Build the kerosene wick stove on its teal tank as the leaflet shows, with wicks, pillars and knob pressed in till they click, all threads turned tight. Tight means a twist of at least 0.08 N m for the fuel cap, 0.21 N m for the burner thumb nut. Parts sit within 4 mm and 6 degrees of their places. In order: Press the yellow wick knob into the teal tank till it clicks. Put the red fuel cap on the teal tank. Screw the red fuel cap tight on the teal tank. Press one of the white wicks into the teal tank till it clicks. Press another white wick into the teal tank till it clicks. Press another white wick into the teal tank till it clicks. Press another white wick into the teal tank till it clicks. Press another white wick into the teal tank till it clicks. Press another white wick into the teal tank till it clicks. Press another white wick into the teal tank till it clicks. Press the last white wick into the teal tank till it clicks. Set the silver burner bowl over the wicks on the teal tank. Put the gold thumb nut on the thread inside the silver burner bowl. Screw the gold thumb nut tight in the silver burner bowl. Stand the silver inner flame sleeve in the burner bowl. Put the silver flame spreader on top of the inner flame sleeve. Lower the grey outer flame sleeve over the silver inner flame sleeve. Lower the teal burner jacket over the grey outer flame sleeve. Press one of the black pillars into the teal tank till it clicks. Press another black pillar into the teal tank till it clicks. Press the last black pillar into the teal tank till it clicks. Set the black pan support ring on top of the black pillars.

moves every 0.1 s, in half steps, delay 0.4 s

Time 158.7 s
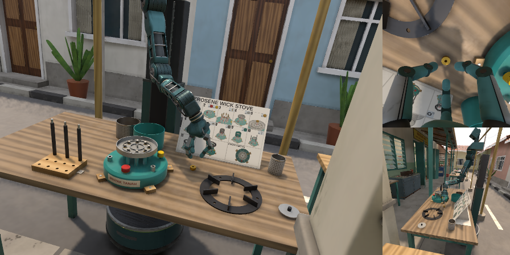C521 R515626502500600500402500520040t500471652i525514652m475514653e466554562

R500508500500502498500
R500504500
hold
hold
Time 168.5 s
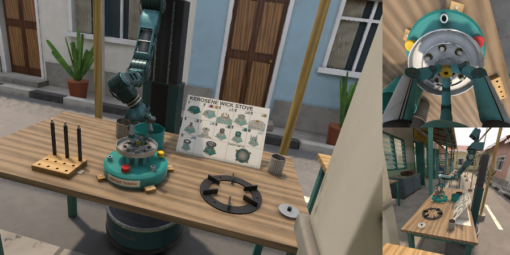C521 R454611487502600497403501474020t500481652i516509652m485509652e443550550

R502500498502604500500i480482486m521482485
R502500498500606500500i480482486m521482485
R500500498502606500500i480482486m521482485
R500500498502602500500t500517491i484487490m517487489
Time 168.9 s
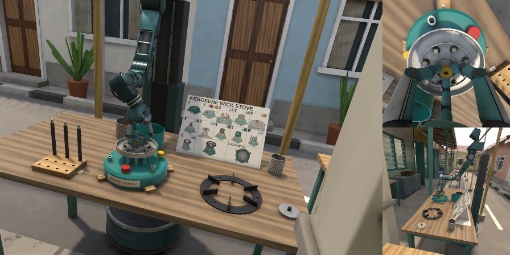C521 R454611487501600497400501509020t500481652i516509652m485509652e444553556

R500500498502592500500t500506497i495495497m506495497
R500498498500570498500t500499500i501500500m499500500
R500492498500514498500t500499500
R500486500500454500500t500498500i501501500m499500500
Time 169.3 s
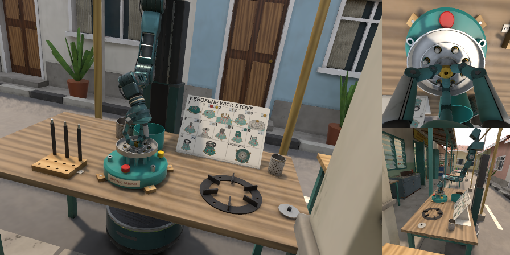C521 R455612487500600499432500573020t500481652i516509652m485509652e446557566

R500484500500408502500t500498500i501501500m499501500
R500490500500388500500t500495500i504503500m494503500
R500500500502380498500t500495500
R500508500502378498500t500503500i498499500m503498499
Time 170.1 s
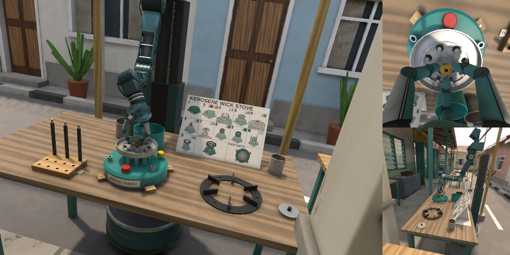C521 R455609487499600500415499552033t500475652i521512652m479512653e445556562

R500500500502480500500t500514494i482490490m518489489
R502500500502544500500t500520490i475486483m525486483
R502498500500592500500i476486484
R502498500498612500500t500516492i480489488m520488487
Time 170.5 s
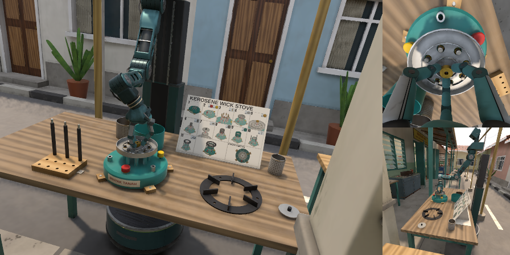C521 R455611487499600500404499473025t500479652i518511652m482510653e444549548

R502498500498620500500t500518491i479488487m522487486
R502498500498622500500t500519490i478487485m523487485
R502498500500622500500
R502498500498618500500t500514493i483490490m518490489
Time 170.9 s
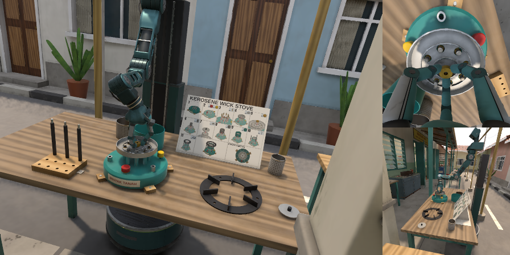C521 R454612487500600501401500489020t500481651i516509651m485509651e444550550

R502498498498606502500t500505498i494496497m506496497
R502496498498584502500t500499500i501500500m499500500
R500490498498522500500t500499500
R500484498498456500500t500498500i501501500m499501500
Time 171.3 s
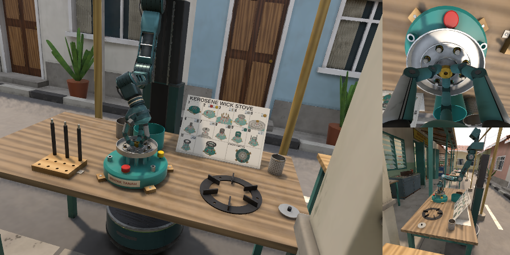C521 R454612487500600501426499567020t500481651i516509651m485509651e446557564

R498486498500408502500t500498500m498501500
R498492500500388502500t500496500i502501500m497502500
R498500500500380500500i503502500m495503500
R500508498500378498500t500501501i499499501m501499501
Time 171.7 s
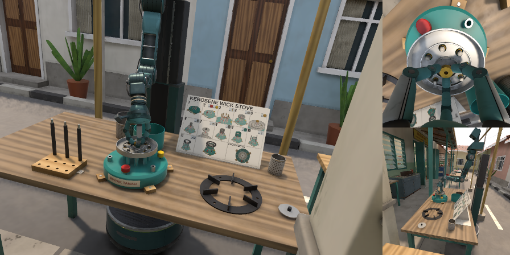C521 R455611487501600501470500595024t500479652i518511652m483510652e448558569

R500512498500378500500t500503501i497498501
R500512498500382500500t500504500
R500508500502392500500t500505500i496498500m503498500
R500502500502418500500t500503499i496498498m505497498
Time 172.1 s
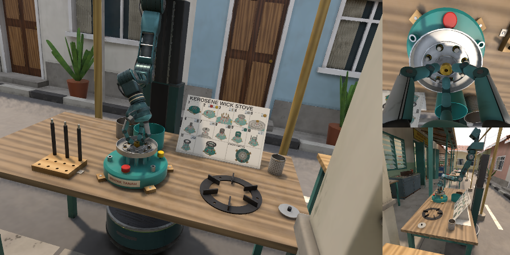C521 R455609487499600500415499552030t500475652i520512652m480511652e445556562

R502500500502480500500t500510495i486492492m514492492
R502500500500546500500t500517491i477487485m522487486
R500500502500592500500t500514493i481489489m519489489
R500498502498612500500t500515492i480489488m520489488
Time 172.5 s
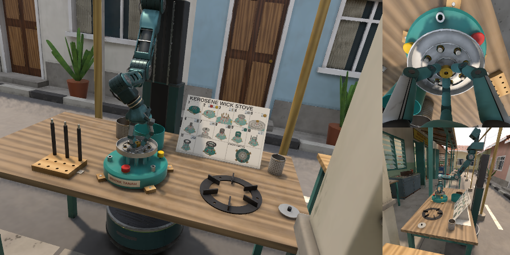C521 R455611487499600500404499473025t500479652i518510653m482510653e444549548

R502498502498622500500t500517491i478487486m522487486
R502498500498624500500t500519490i476486484m524486484
R502498500498622500500
R502498500498620500500t500515493i481489489m518489489
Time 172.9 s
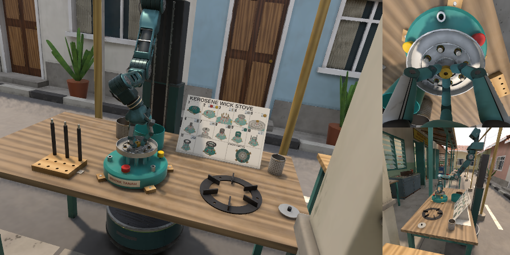C521 R454612487499600501401499489020t500481652i516509652m484509652e444550550

R502498500498608500500t500505498i494496497m507496497
R502496498498584500500t500499500i501500500m499500500
R502490498498522500500t500499500i501501500m499501500
R500484498498458500500t500498500i501501500m499501500
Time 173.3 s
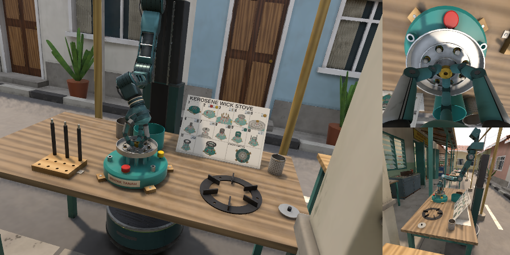C521 R454612487500600501426499567020t500481651i516509651m485509652e446557564

R498484498498410500500i501501499m498501499
R498490500500388500500t500495500i504502499m495503500
R500500500500380500500t500496500i505503500m495503500
R500508498500378500500t500502501i499499501m501499501
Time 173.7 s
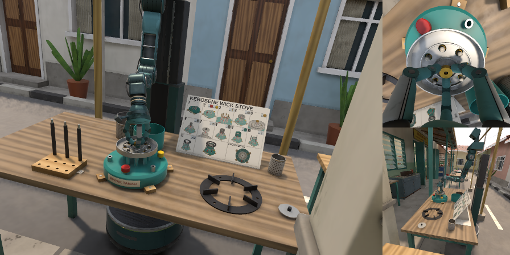C521 R455611487501600501470499595024t500479652i518510652m483510652e448558569

R500512498500378500500i497499501
R500512498500380498500t500504500
R500508498500392498500t500505500i496497500m504498500
R500502500502418500500t500505498i494496497m506497497
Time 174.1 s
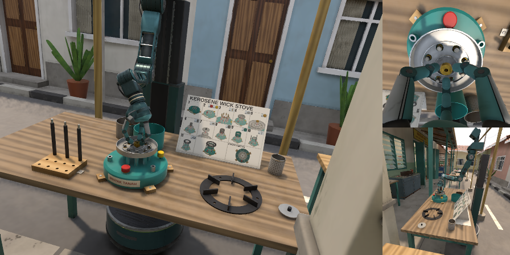C521 R455609487499600501415499552033t500475652i521512652m479512652e445556562

R500500500500480500500t500512494i485491491m516491491
R500500500500544500500t500518490i478487486m522487486
R500498500500592500500t500514493i483490490m518490490
R500498502500612500500
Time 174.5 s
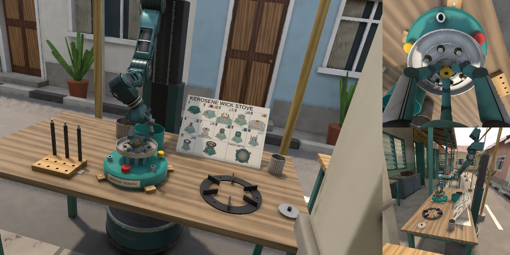C521 R455612487500600500404500473025t500479652i519511653m482511653e444549548

R500498502500620500500t500515493i482490490m519489489
R500498500500622500500t500517491i480488488m521488487
R502498500498622500500t500520490i478487486m523486485
R502498502498620502500t500515493i482490490m518489490
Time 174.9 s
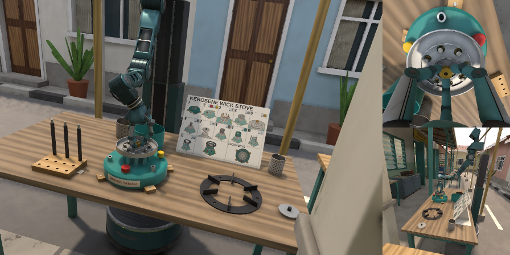C521 R455612487500600501401500489021t500481652i516509651m484509651e444550550

R502498500498606502500t500505498i494496497m506496497
R502498500498588500500t500499500i501500500m499500500
R502498498498554500500t500499500i501501500m499501500
Rt500498500i501501500m499501500
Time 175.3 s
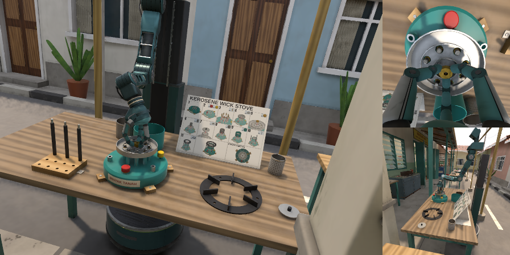C521 R454612487500600501426499567020t500481652i516509651m484509651e446557564

Rt500498500i501501500m499501500
Rt500495500i503502500m496502500
Rt500495500i505503500m495503500
R500500502500494500500i504502500
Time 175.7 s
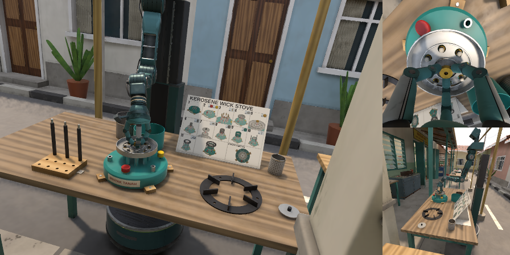C521 R455612487501600500478500598025t500479652i518510652m482510652e449558570

R500492502500468500500
R498486502502436500500
R498486500500406500500
R498492500500388500500
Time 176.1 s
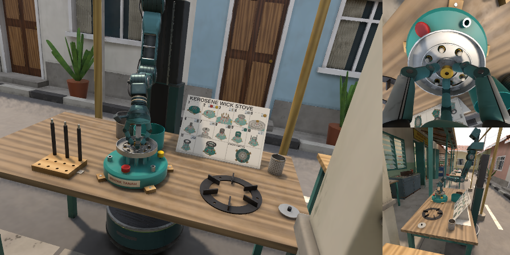C521 R455612487500600500479500598033t500475652i521512652m479512652e449558570

R498500498500378500500
R500506498500378500500t500502500i498499500m502499500
R500512498500380500500t500504500i494496500m504498500
R500514498502382500500i492495500
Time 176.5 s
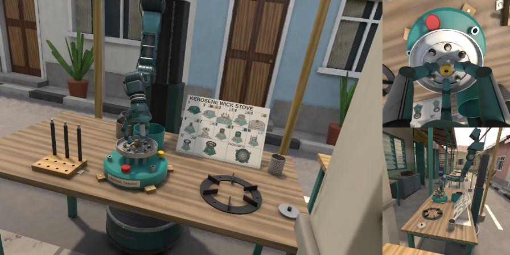C521 R455610487500600501444499583037t500473652i524514652m476514652e447558567

R500508498502394498500t500504500i496498500m504498500
R502502500502418498500t500504500i497498500m504498500
R500500502500480500500t500504500i501500500m504498500
R500500502500544500500t500502499i496498498m503498498
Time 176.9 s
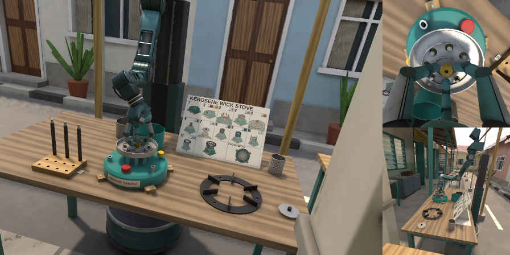C521 R455611487499600500401499512033t500475652i522512652m478513652e444553555

R498500502500592500500t500506497i489494494m510495495
R500500500500612500500t500511495i483490491m515491492
R500500500500620500500t500514493i480489489m518490489
R502498500498622500500t500516492i479488488m520489488
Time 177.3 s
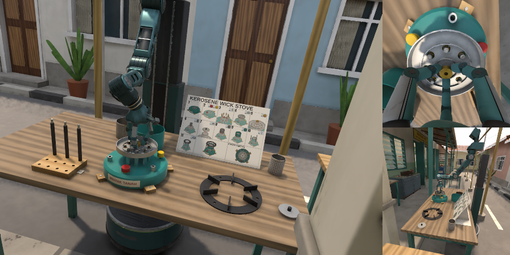C521 R455612487500600500408500460025t500480652i518510653m482511653e444547545

R502498502498622500500t500518491i477487486m522488486
R502498500498620500500t500514493i482489489m518490490
R502498500498606500500t500505498i494496497m506497497
R502496498498582502500t500499500i501500500m499500500
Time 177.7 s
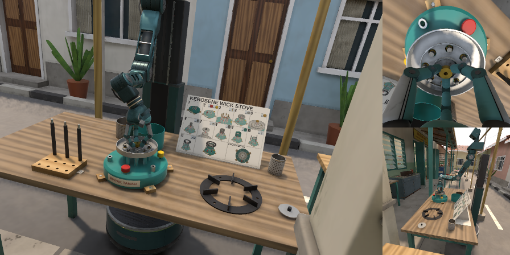C521 R454612487500600501405499530021t500480652i516509651m484509651e444554557

R502490498498522502500t500499500m499501500
R502484498498456500500t500498500i501501500m499501500
R500484500500410500500t500498500i501501500m498501500
R498490500500388500500t500496500i502501499m497502500
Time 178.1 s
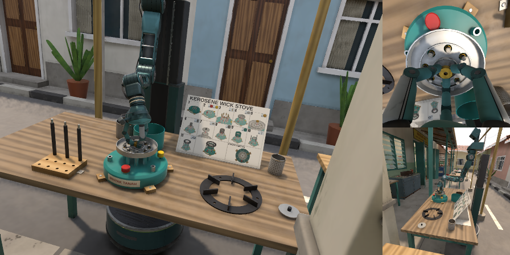C521 R454612487501600501457499590021t500480651i516509651m484509651e447558568

R498500498500380500500t500497500i503502500m497502500
R500508498500378500500t500502501i499499501m501499501
R500514498500378500500
R500514498502382500500t500504500i497498500
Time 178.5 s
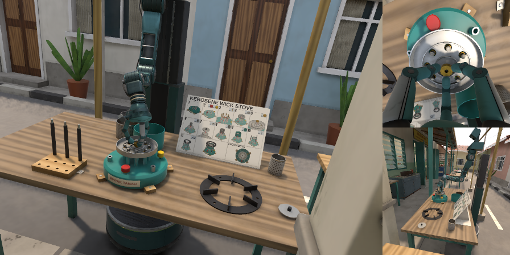C521 R455610487500600500443500582026t500478652i518511652m482510652e447558567

R500508498502392498500t500501500i499499500
R500502500502416498500t500509496i489494495m511494495
R500500500500480500500t500516492i480488488m520488488
R500498500500544500500t500521489i474485482m525485483
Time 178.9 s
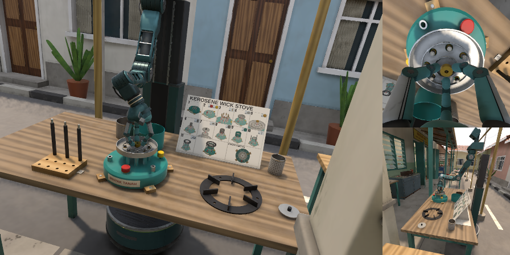C521 R455611487499600500401499512028t500477653i519511653m481511652e444553555

R500498502500592500500i476486484m524486484
R502498502500612500500t500517491i479488487m521488487
R502498502498622500500t500515493i482490490m517490490
R502498502498622500500t500517492i480488488m520489488
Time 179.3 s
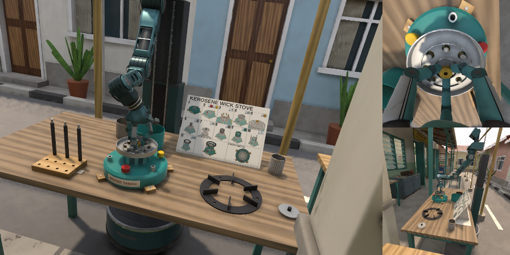C521 R454612487500600500408500460021t500480652i516509652m484509652e444547545

R502498500498622500500t500519491i477487486m522487486
R502498500500620500500t500515493i481489489m518489490
R502498500498606500500t500505498i493496497m506496497
R502496498498584502500t500499500i501500500m499500500
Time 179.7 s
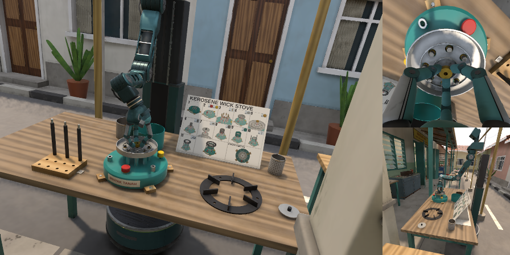C521 R454612487500600501405500531020t500481651i516509651m484509651e444554558

R502490498498520502500t500499500i501501500m499501500
R502484498498456502500t500498500i501501500m499501500
R498484500500410500500t500498499i501501499m498501499
R498490500500388500500t500496500i503502499m496502500
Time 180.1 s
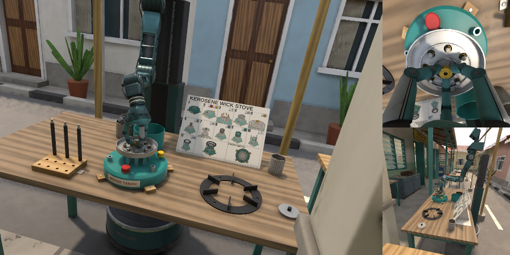C521 R454612487501600501457499590021t500480652i516509652m484509652e447558568

R498500498500380500500t500496500i504503500m495503500
R500508498500380500500t500501501i499499501m501500501
R500514498500380500500t500503501
R500514498500380500500t500504501
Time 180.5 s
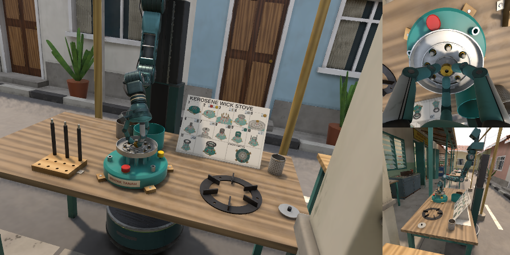C521 R455610487500600501443499582026t500478652i519511652m482510652e447558567

R500508500502392498500t500505500i496498500m504498500
R502502500502418498500t500503499i496498499m504498499
R500500500500480500500t500510495i486492493m513492493
R500500500500544502500t500517491i478487486m521488487
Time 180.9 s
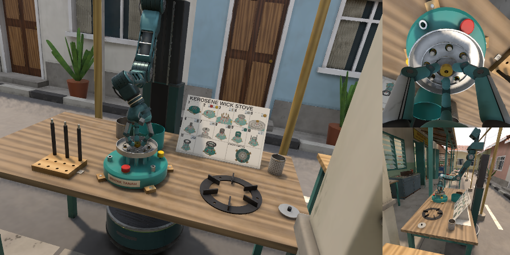C521 R455611487499600500401499512029t500477652i520511653m480511652e444553555

R500498502500592500500t500514493i482489489m518490489
R500498502500612500500t500513494m517490490
R500498502500620500500t500515493i480488488m520489488
R500498502500622500500t500517492i478487486m522487487
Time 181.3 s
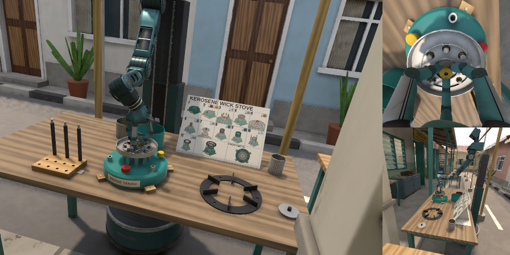C521 R455612487500600500408500460022t500481652i517510652m483510652e444547545

R500498502498622500500t500519490i475486484m524486485
R500498502498620500500t500514493i481489489m519489489
R502498502498608500500t500505498i493496497m506496497
R502496500498584500500t500499500i501500500m499500500
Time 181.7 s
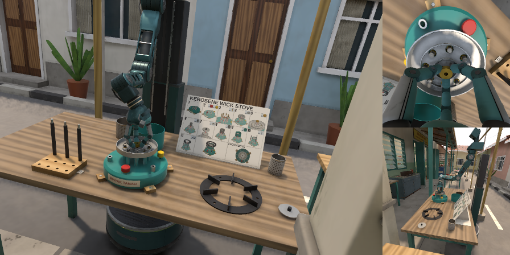C521 R455612487499600501405499530021t500481651i516509652m484509651e444554557

R502490500498522502500t500499500i501501500m499501500
R500484500498456502500t500498500i501501500m498501500
R500484500500408500500i501501500m498501500
R500490500500388500500t500496499i504502499m496502500
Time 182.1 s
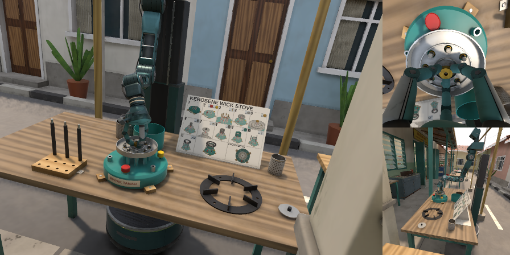C521 R454612487501600501457499590021t500481652i516509652m484509652e447558568

R498500498500382500500t500495500i504503500m496502500
R498508498500380500500t500502501i497498501m501499501
R500512498500378498500t500503501i497498501
R500512498500382498500t500504500i496497500
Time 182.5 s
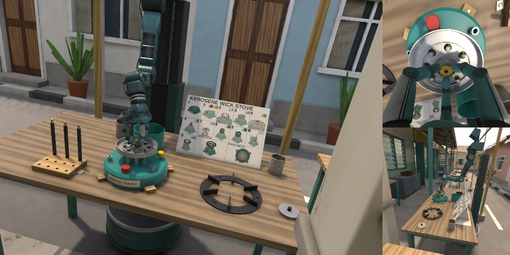C521 R455610487500600501443499582026t500478652i519511652m482511652e447558567

R500508498500394500500t500503500m502499500
R500502500500418500500t500506498i492495496m507496497
R500500500502480500500t500513494i482490490m517490491
R500500500502544500500t500518490i476486485m522487486
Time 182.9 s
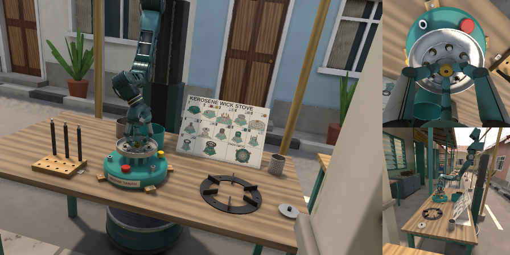C521 R455611487499600500401499512028t500478653i519511653m480511653e444553555

R500500502500592500500t500517492i478487487
R500498502498612500500t500516492
R500498502500620500500t500517491i478487486m522487486
R500498502500622500500t500519490i475486484m524486484
